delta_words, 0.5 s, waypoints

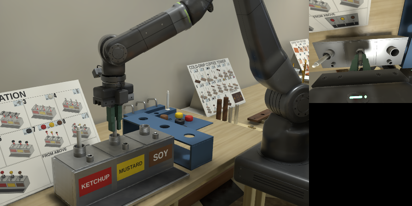R -112 330 902, 0 100 0, 70 0 71, 11. Base. Camera 503, 0 28 96, 100 -1 0

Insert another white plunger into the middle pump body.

R right 0 tipaway 0 open 18
